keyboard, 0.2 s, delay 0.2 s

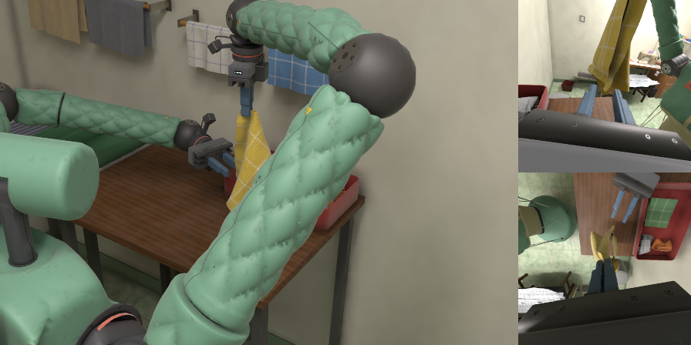R -19 523 1239, 0 100 -1, 32 1 95, 2. L -58 719 1320, 61 7 -79, -80 1 -61, 30. Camera 903, 1 48 88, 100 -2 0

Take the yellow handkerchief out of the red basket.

L> d3 f1 s10
